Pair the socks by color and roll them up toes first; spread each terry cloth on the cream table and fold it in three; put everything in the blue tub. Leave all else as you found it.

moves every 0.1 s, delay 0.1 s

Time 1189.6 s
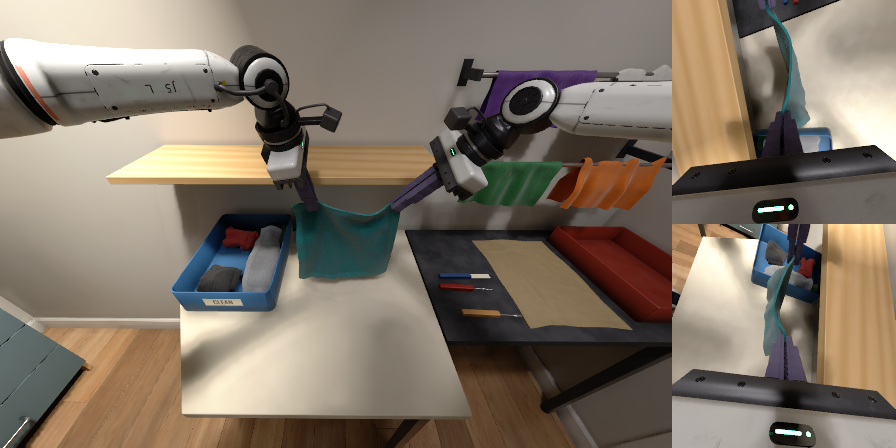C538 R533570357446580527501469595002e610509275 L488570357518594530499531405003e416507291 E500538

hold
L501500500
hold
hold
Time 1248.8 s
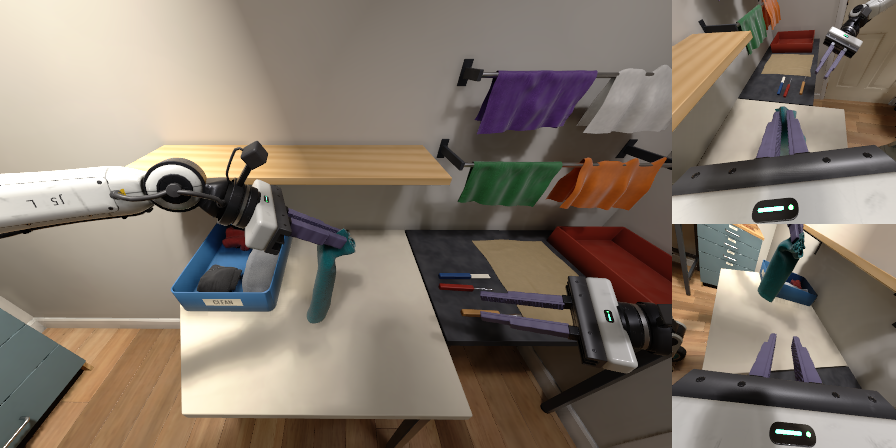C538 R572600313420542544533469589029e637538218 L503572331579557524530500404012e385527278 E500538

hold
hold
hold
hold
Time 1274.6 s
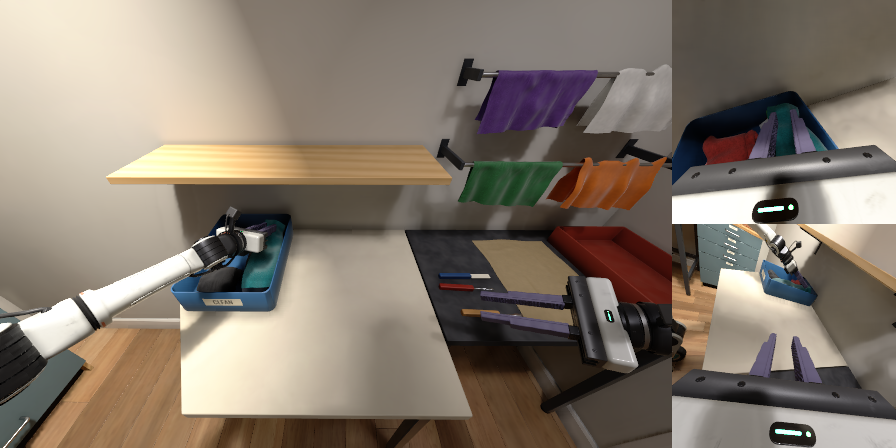C538 R572600313420542544533469589029e637538217 L444619400523542588597500475024e394574276 E500538

L500506501
L500505501e503507498
L500505500e504508497
L500505500e504507498
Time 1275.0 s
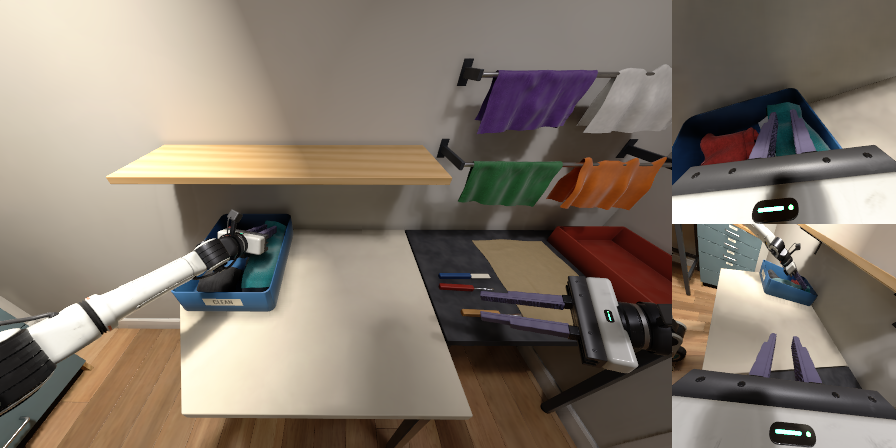C538 R572600313420542544533469589029e637538218 L444621400522542588597500475024e396577276 E500538

L500504501e503506498
L500505500e503506498
L501503500e503505498
Le502503499
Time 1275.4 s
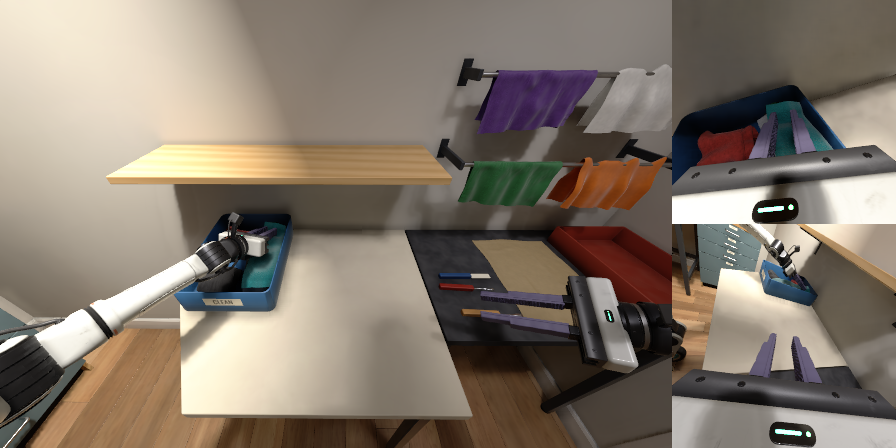C538 R572600313420542544533469589029e637538217 L444623400522542588597500475024e397580275 E500538

hold
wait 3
L500497500
L500493500
L499488500
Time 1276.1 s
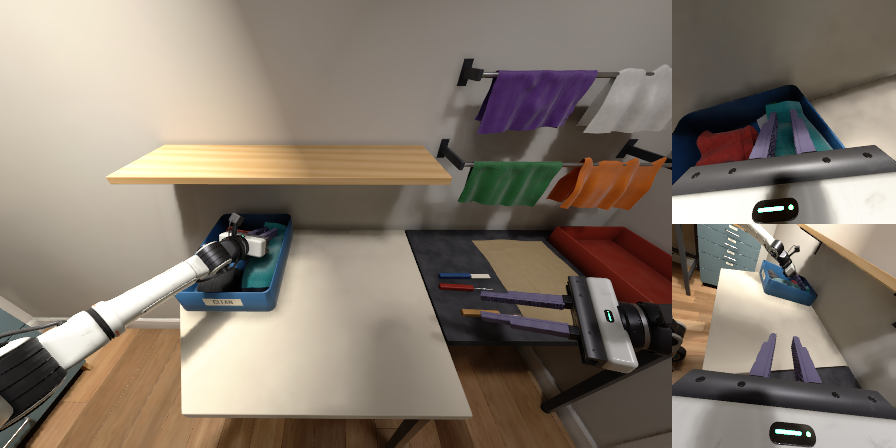C538 R572600313420542544533469589029e637538217 L444622400522542588597500475024e397580274 E500538

L499485499
L499485499500501500500
L499486498
L500487497499500500500
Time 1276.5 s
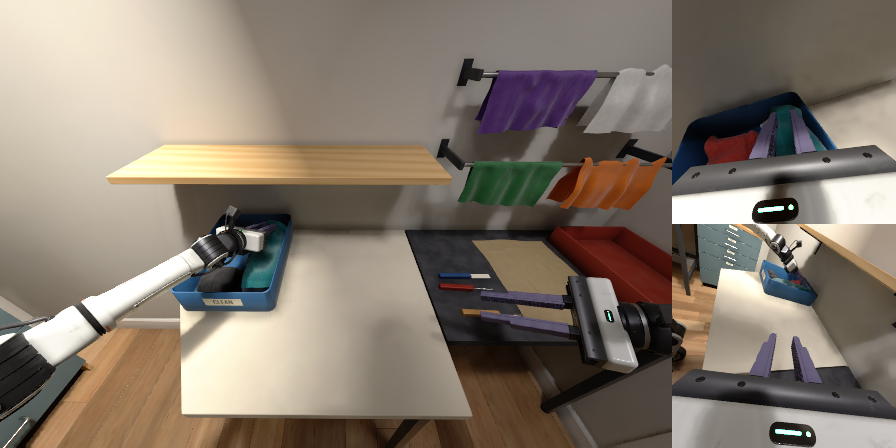C538 R572600313420542544533469589029e637538218 L444617400523542588597500475024e395577275 E500538

L499488495498499500500
L499490491498499500500
L499491488
L499491487499499500500
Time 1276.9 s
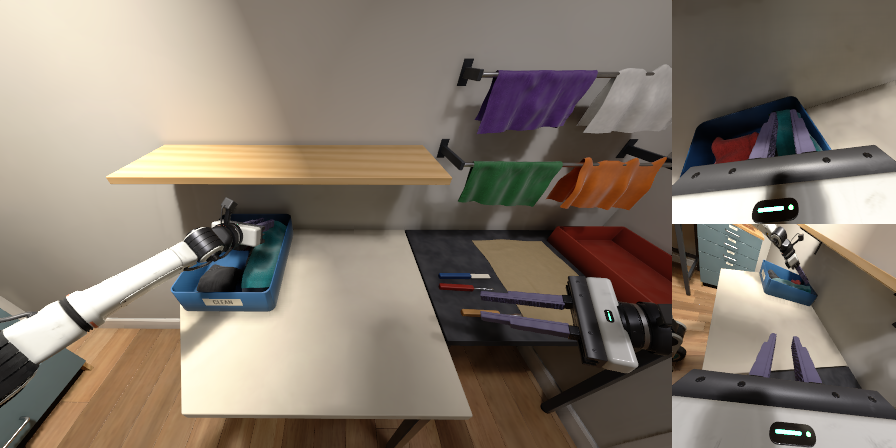C538 R572600313420542544533469589029e637538217 L444611397522544587597500476024e392575274 E500538

L499491486498499501500
L499491486498499501500
L499491487498499500500
L499491488
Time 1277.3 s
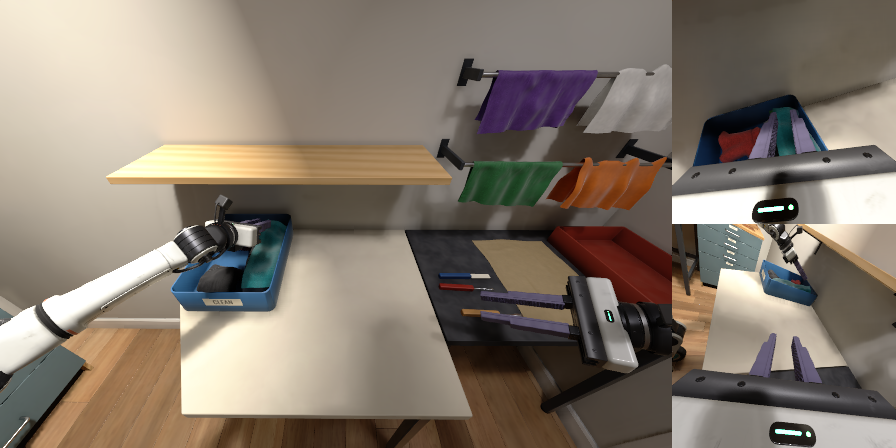C538 R572600313420542544533469589029e637538218 L443607391520546586597500477024e388573271 E500538

L499490488499499500500
L499491489499498500500e493493496
L499490489499498500500e494493497
L498490489
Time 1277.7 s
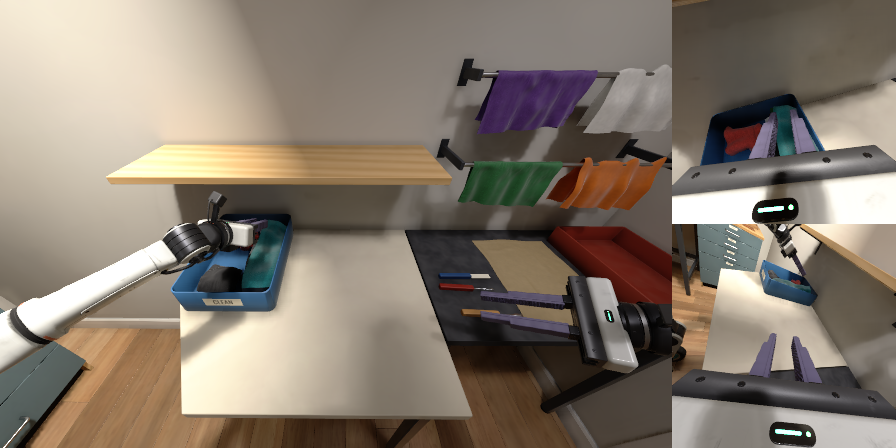C538 R572600313420542544533469589029e637538218 L443603386519548586598499479024e385571268 E500538

L499490489499499500500
L499490490498498501500
L499489490
L498489490499499500500
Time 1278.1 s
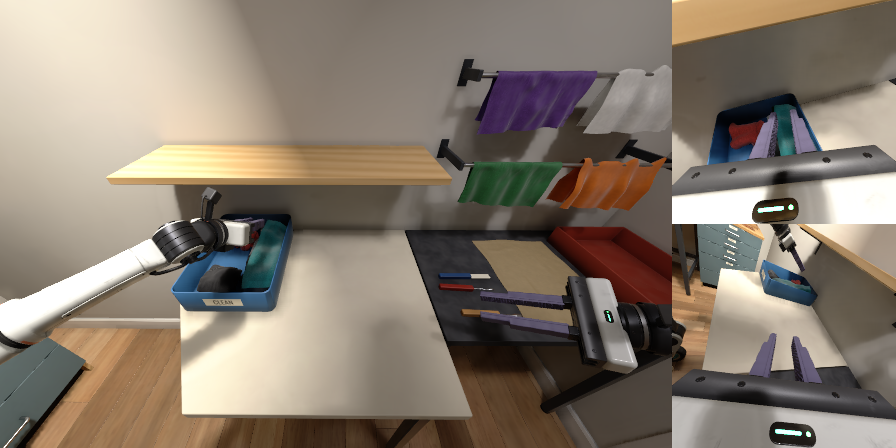C538 R572600313420542544533469589029e638538218 L442599381516550585598500482024e382569267 E500538

L498489490499499500500
L498489490499498500500
L499490490
L499492492499499500500
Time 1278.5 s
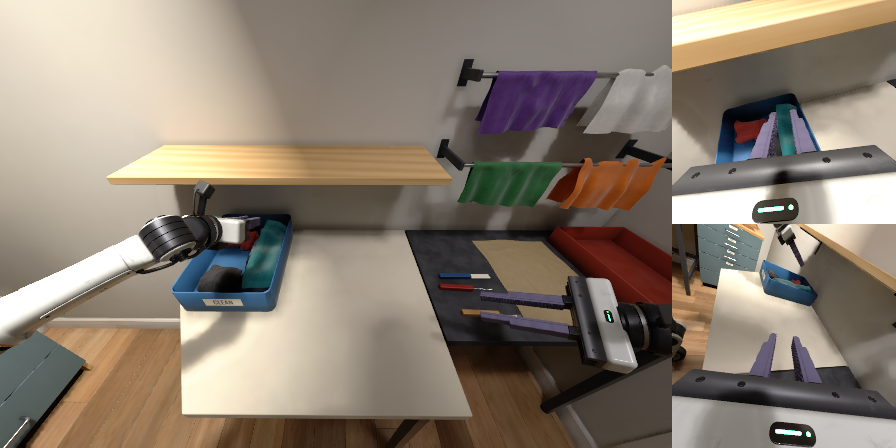C538 R572600313420542544533469589029e637538218 L441594376514551585599500484024e380567265 E500538

L499494494
L499497497
hold
hold
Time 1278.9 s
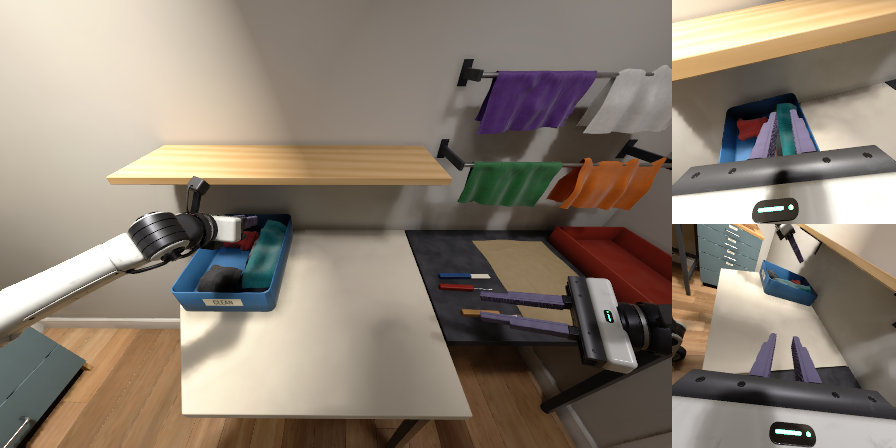C538 R572600313420542544533469589029e637538218 L441591374513551585599500485024e379566264 E500538

R500500500500500500540 L500495494499500500540
R500500500500500500540 L499490486499500501540
R500500500500500500540 L497485479499501501540
R500500500500500500540 L496482473498502500540
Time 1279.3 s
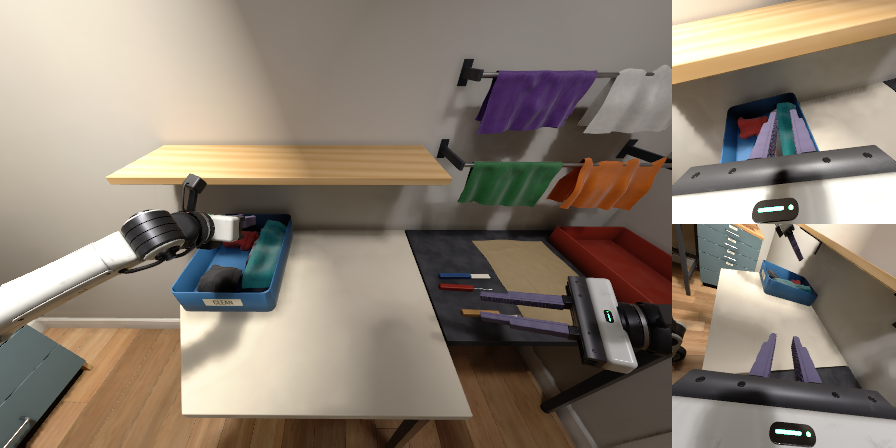C538 R572600313420542544533469589029e637538218 L441589371513552584599500485030e378565263 E500538

R500500500500500500540 L495481471497501500529
R500500500500500500519 L495482470497501501500
L495484470497502501500
L493484470497503501500
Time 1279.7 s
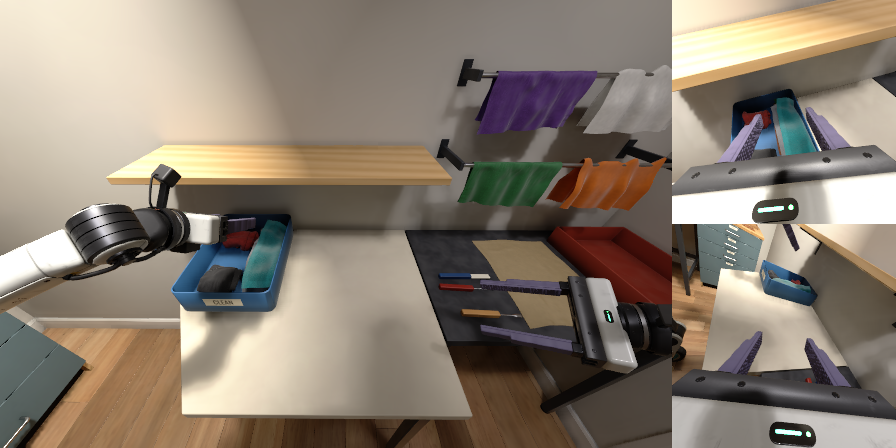C538 R572600313420542544533469589080e637538218 L439581358514555582598500483081e372558256 E500538

L492485469497503501500
L491486469497503500500
L490487469497504500500
L490488470497504501500
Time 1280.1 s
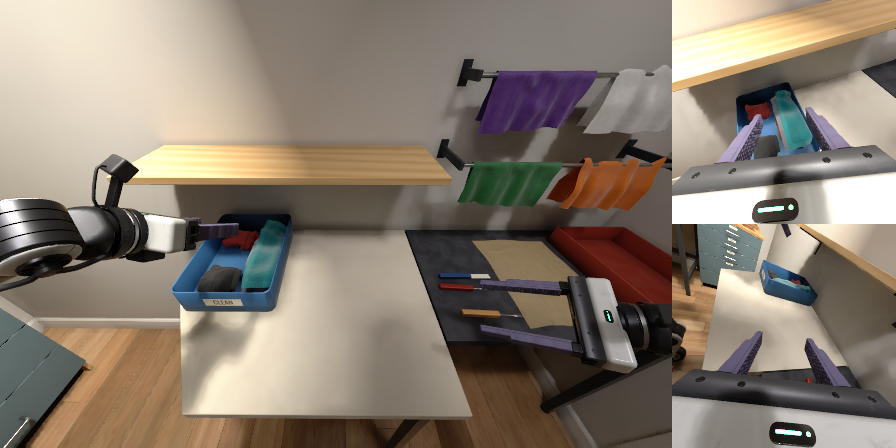C538 R572600313420542544533469589080e637538218 L435574344517558579598500478081e366550245 E500538

L491490475497503501500
L493494483498502500500
L496498491
hold
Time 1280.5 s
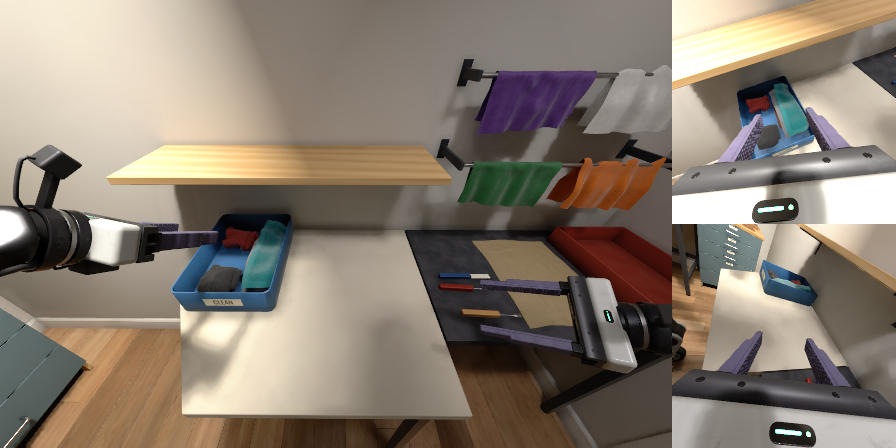C538 R572600313420542544533469589080e637538218 L431570333520561576597500474081e362540232 E500538

hold
hold
hold
hold
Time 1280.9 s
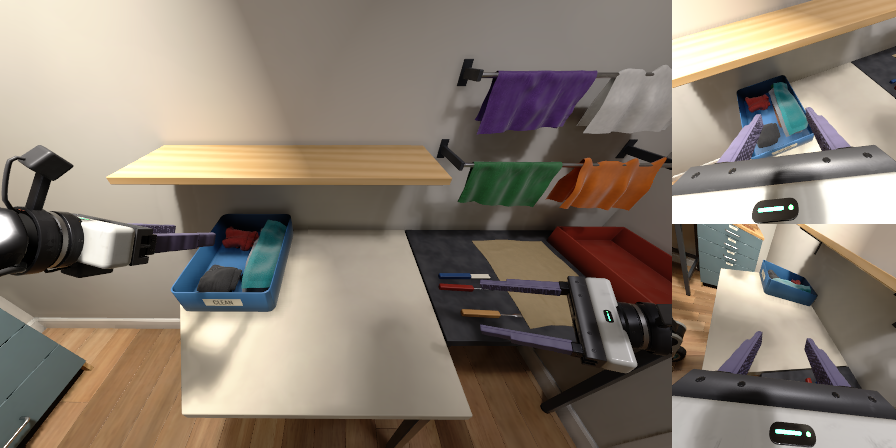C538 R572600313420542544533469589080e637538218 L431570333521562576596500474081e362540231 E500538

hold
hold
hold
hold
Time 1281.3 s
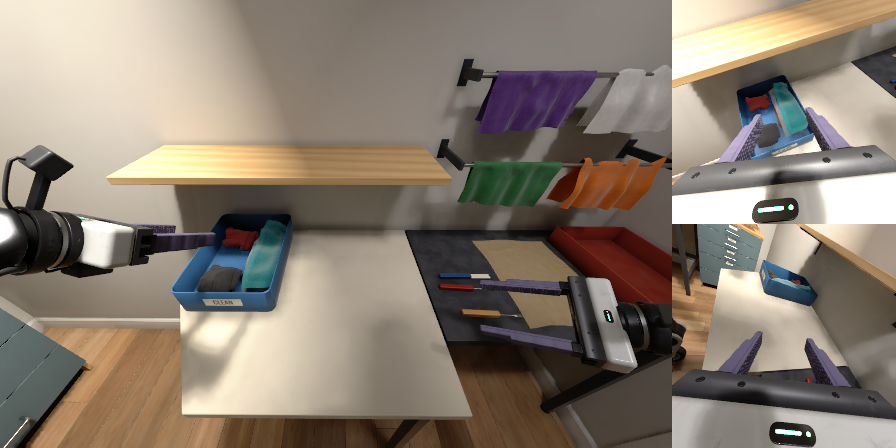C538 R572600313420542544533469589080e637538218 L431570333521562576596500474081e362540231 E500538

hold
hold
hold
hold
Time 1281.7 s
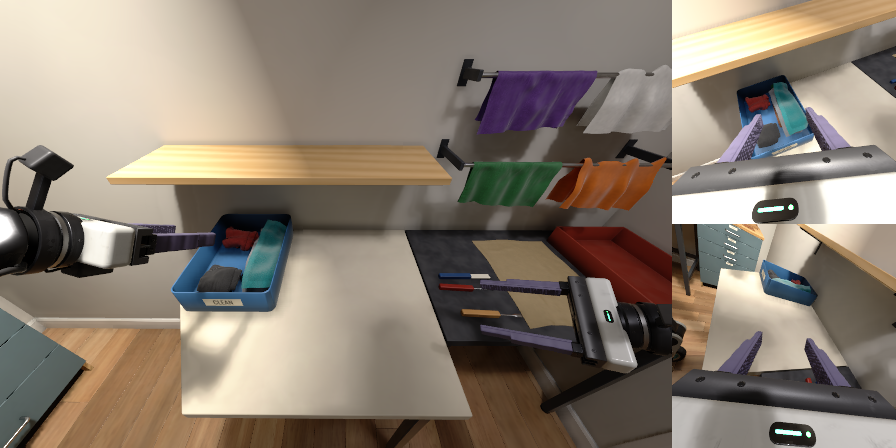C538 R572600313420542544533469589080e637538218 L431570333521562576596500474081e362540231 E500538

done
